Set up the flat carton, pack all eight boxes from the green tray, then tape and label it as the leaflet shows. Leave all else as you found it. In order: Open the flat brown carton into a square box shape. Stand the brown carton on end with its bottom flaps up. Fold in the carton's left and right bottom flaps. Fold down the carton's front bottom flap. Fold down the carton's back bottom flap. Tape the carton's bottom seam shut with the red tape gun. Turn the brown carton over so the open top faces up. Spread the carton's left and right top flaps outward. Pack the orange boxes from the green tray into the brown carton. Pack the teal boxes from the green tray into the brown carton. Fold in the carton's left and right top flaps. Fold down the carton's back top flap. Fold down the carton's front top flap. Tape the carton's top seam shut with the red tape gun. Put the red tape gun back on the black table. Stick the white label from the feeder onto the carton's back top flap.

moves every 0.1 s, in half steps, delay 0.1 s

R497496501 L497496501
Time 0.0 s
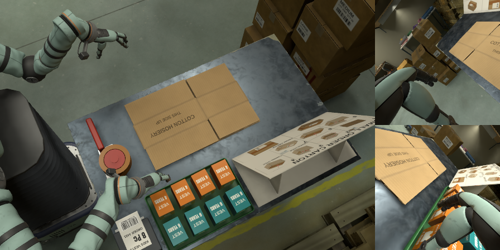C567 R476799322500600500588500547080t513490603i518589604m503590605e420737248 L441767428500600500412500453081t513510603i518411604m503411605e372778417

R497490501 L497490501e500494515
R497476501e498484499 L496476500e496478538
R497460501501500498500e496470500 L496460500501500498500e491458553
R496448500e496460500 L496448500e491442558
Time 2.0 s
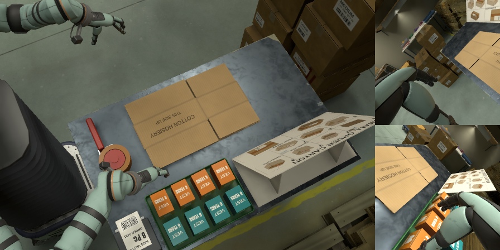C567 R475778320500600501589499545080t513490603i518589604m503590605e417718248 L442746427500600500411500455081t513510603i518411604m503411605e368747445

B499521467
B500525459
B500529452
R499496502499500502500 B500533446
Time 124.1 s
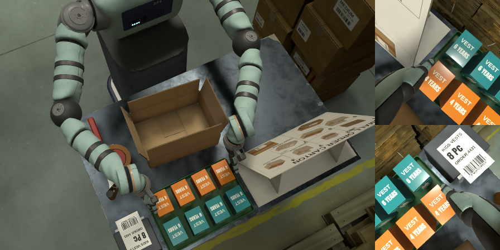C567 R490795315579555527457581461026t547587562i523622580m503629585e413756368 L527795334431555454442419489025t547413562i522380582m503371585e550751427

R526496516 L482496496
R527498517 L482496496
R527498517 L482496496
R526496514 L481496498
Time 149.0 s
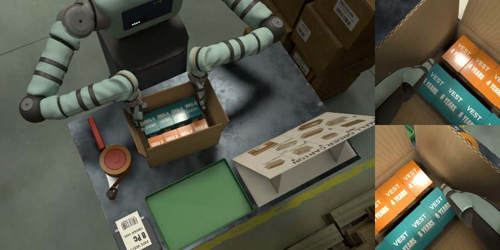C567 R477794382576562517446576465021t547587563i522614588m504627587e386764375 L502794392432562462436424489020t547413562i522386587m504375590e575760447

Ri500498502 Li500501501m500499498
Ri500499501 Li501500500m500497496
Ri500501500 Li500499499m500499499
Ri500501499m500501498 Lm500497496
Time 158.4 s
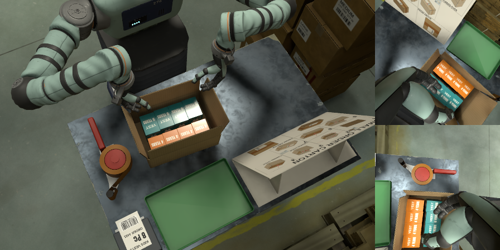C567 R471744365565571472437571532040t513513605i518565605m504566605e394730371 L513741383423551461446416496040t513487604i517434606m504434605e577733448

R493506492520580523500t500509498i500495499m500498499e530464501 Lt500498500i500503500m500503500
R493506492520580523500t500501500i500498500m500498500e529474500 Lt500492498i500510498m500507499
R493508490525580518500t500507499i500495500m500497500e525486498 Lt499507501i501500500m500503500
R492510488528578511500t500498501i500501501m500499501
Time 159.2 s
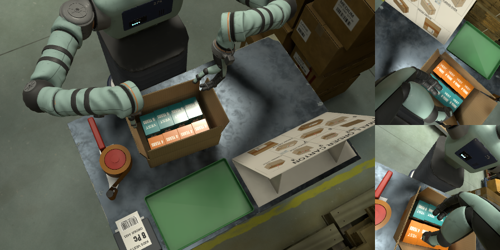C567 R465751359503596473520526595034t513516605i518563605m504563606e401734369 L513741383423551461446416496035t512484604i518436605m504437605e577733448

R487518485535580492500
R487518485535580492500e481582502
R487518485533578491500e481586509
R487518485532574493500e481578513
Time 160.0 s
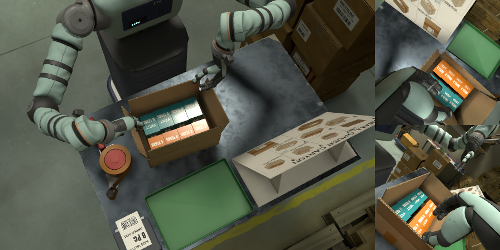C567 R460759354507599514592488538035t513516605i518563605m504563606e393763372 L513741383423551461446416496035t512485604i518436605m504437605e577733448

hold
hold
hold
hold
R498492504 L498492504
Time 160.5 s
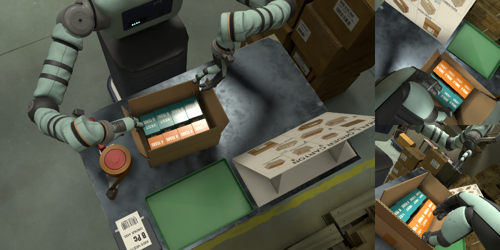C567 R460759354507599514592488538035t513516605i518563605m504563606e393763372 L513741383423551461446416496035t512485604i518436605m504437605e577733448

R500480504497500501500e489466504 L498480504e498472510
R500464504e481438509 L497464505e497444521
R498450508e483428512 L498450508498500499500e495430524
R498444508e489426510 L498446508e492430523
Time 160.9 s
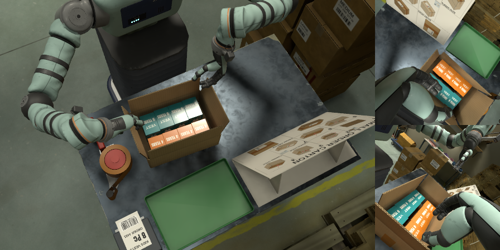C567 R460753354506599513592489538035t513516605i518563605m504563606e390756373 L512735383423551461446416496035t512485604i518436605m504437605e576726450

R499450502e493432510 L500452504e492440518
R500462500e495442511 L502462501e492450514
R502460501e495442511 L503460499e492450514
R502460501e498444510 L502460501e492452512
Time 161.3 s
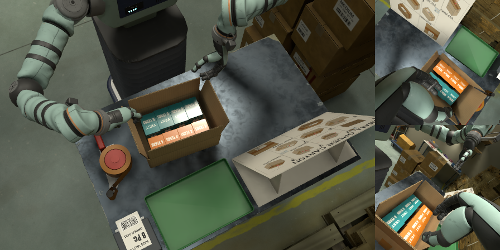C567 R460742354506599514592489538035t513516605i518563605m504563606e388737376 L512724384423551461446416496035t512485604i518436605m504437605e574709455

R501460503e498446508 L501460503e492452512
R500462504e498452508 L501462503e493456510
R501466503e501454507 L501466503e494460508
R502466501e501452507 L502466501e494458508
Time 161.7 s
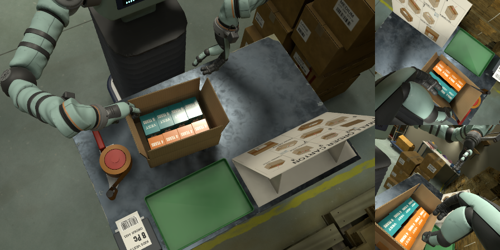C567 R460735354506599513592489538035t513516605i518563605m504563606e387729377 L512717384423551461446416496035t512485604i518436605m504437605e573701457

R502464501e501448507 L502464501e492456507
R502466501e498448508 L502466501e492456507
R501474503e498452508 L502476501e495460506
Re497472505 Le497478505
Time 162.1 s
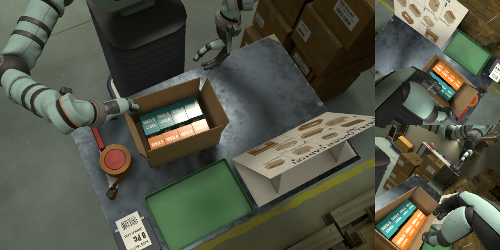C567 R460728354506599514592489538035t513516605i518563605m504563606e386715380 L513710383423551461446416496035t512485604i518436605m504437605e571689459

R499498502500500500500 L501498503502500501500
hold
hold
R501494503
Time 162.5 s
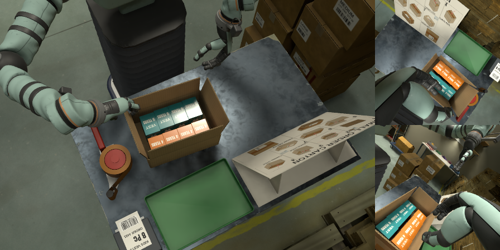C567 R460728354506599514592489538035t513516605i518563605m504563606e386714380 L513710383423551462446416495035t512485604i518436605m504437605e571688460

hold
L495494506499500502500
L485494504498500508500
L472494503499502517500e500510496
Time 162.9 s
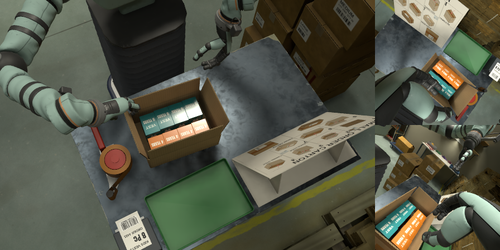C567 R460728354506599514592489538035t513516605i518563605m504563606e386714380 L512710383422550462447415495035t512485604i518436605m504437605e571688460

L457494502501502527500e496512489
L444490503505502537500e498518490
L431482506507502547500e497526488
L422470508509500557500e495532482
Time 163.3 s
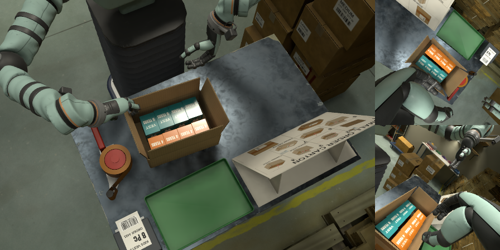C567 R460728354506599514592489538035t513516605i518563605m504563606e386713380 L499707383411528464473404493035t512485604i518436605m504437605e570692457

L417460508514496566500e495540482
L418444506522494576500e493544481
L428430504531490587500e491548481
L444420498541486594500e489556480
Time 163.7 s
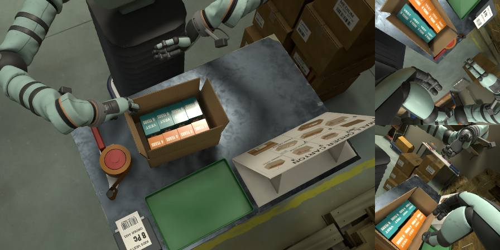C567 R460728354506599514592489538035t513516605i518563605m504563606e386714380 L481695383410482459529407477035t512485604i517437605m504437605e569700453

L463414490551484600500e489564482
L489416475564480604500e486570483
L516426461577480606500e484572486
L540444450583482606500e484570491
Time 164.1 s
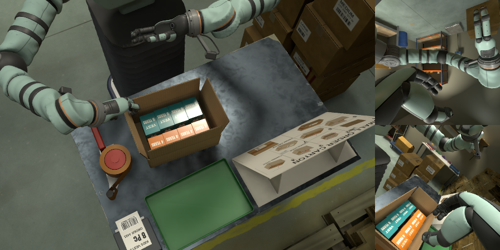C567 R460728354506599514592489538035t513516605i518563605m504563606e386714380 L477678378441452435580459457035t512485604i517437605m504437605e567710450

L563464443582480599500e488564497
L585478449577474586500
L598488464568470567500
L601504482563468549500e520520523
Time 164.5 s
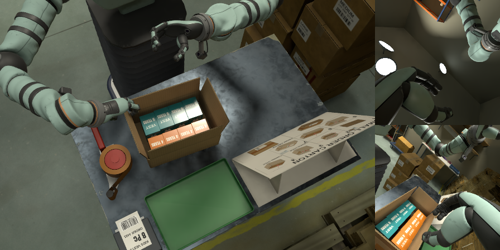C567 R460728354506599514592489538035t513516605i518563605m504563606e386714380 L497672364487480403585549479035t512485604i517437605m504437605e566722451

L596526498564470534500e520520524
L587554507569474518500e521520527
L581580515571478508500e520520529
L574602525571484499500e518526528
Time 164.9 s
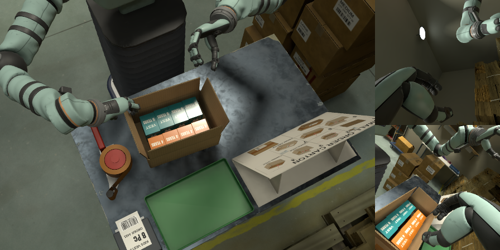C567 R460728354506599514592489538035t513516605i518563605m504563606e386714380 L517686364507530405575562525035t512485604i517437605m504437605e571726457

L562616537570492492500e512532526
L549626547569502490500e503542521
L534632551566510491500e492550516
L521632554561516493500e483558512
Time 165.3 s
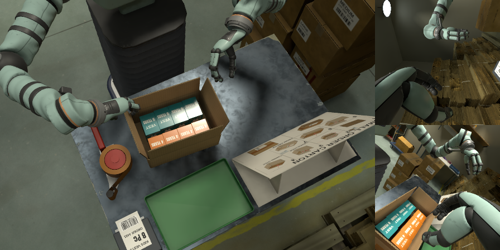C567 R460728354506599514592489538035t513516605i518563605m504563606e386714380 L527711373510568427577541549035t512485604i517437605m504437605e573733462

L510626555555520495500e479562512
L504612554547522498500e475558511
L503594552538522498500e475552511
L501574547529520498500e478542510
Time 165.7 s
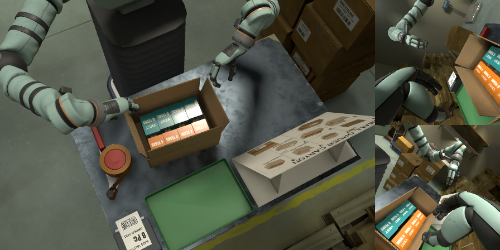C567 R460728354506599514592489538035t513516605i518563605m504563606e386714380 L529739385504590457586519548035t512485604i517437605m504437605e569747466

L500556538522518499500e482532510
L500540529515514500500e486522507
L500524520511508501500e489516504
L499510511506504501500
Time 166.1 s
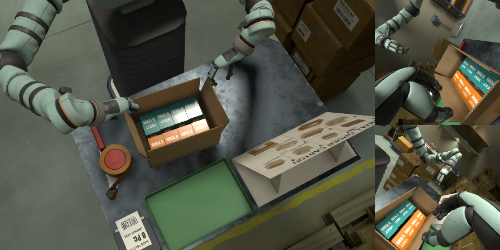C567 R460728354506599514592489538035t513516605i518563605m504563606e386714380 L529751393499596471591512539035t512485604i517437605m504437605e564756468

hold
hold
hold
hold
R500518504 L500506504
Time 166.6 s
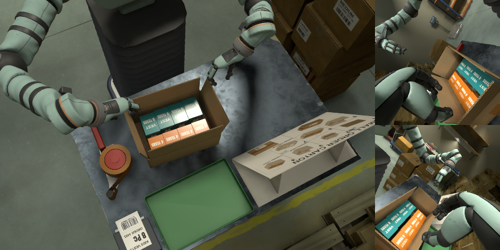C567 R460728354506599514592489538035t513516605i518563605m504563606e386714380 L529752394499596472592512538035t512485604i517437605m504437605e564756468

R498540504 L500514504
R499558502501500498500 L499520502
R499572502 L500526500
R497582501 L501530503
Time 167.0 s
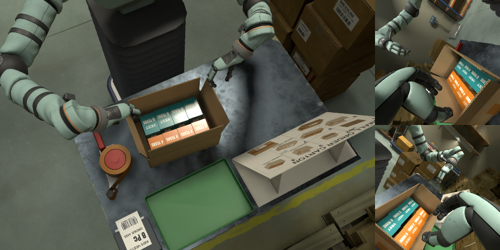C567 R460741354507599514592488538035t513516605i518563605m504563606e384720381 L529757394499596472592512538035t512485604i517437605m504437605e563759470

R497584503 L501530503
R498582504501500498500 L501530503
R498576504 L501528503
R498562504 L501524503e481522507
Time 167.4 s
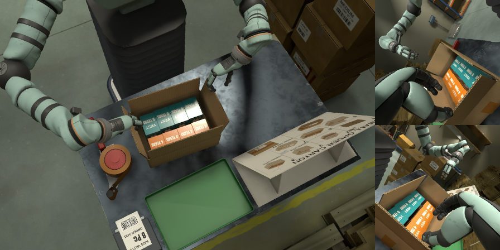C567 R460759354508599515591487538035t513516605i518563605m504563606e382730383 L530764394499596472592512538035t512485604i517437605m504437605e560763473

R498546504 L501516503498498499500e483518503
R499524502 L499508502e492508503
hold
hold
